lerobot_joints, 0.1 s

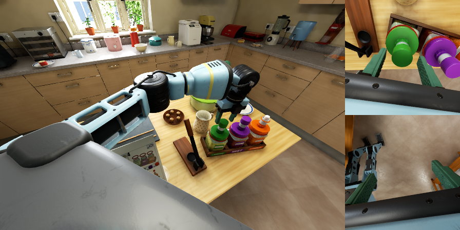R joints 17 103 9 116 -67 107 -151, 285 -460 351, -23 0 -97, 0 -100 0, 110. L joints 102 -1 -87 54 -92 92 -87, 556 -18 233, 0 0 -100, 61 -79 0, 62. Torso joints 495. Base. Head 26 44. Camera 118 36 622, 65 32 -70, 44 -90 0
{"right_j1.pos": 16.8, "right_j2.pos": 103.2, "right_j3.pos": 8.5, "right_j4.pos": 116.2, "right_j5.pos": -66.6, "right_j6.pos": 106.6, "right_j7.pos": -151.4, "right_grip.pos": 100, "left_j1.pos": 102.1, "left_j2.pos": -0.8, "left_j3.pos": -86.8, "left_j4.pos": 54.3, "left_j5.pos": -92.5, "left_j6.pos": 91.9, "left_j7.pos": -87.2, "left_grip.pos": 56, "t1.pos": 494.5, "forward.pos": 0.0, "left.pos": 0.0, "turn_left.pos": 0.0, "pan.pos": 26.1, "tilt.pos": 44.1}

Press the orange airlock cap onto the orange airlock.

{"right_j1.pos": 16.8, "right_j2.pos": 103.2, "right_j3.pos": 8.6, "right_j4.pos": 116.2, "right_j5.pos": -66.5, "right_j6.pos": 106.6, "right_j7.pos": -151.4, "right_grip.pos": 100, "left_j1.pos": 104.2, "left_j2.pos": 1.9, "left_j3.pos": -85.6, "left_j4.pos": 58.7, "left_j5.pos": -91.1, "left_j6.pos": 94.2, "left_j7.pos": -85.0, "left_grip.pos": 56, "t1.pos": 494.5, "forward.pos": 0.0, "left.pos": 0.0, "turn_left.pos": 0.0, "pan.pos": 26.2, "tilt.pos": 44.1}
